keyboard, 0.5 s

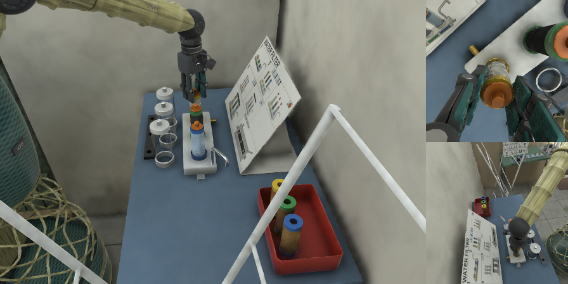R -76 576 975, 0 100 0, -77 0 -63, 37. Camera 721, -2 63 78, 100 3 0

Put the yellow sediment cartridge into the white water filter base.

> z19
